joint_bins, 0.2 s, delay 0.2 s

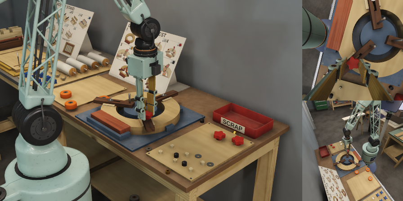R joints 101 9 140 0 31 70, -52 -419 89, 0 0 -100, 16 -99 0, 43. Torso joints 10. Camera -1154 538 827, 67 -60 -43, -67 -74 -1

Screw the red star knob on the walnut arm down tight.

128 128 128 128 128 191 49 128
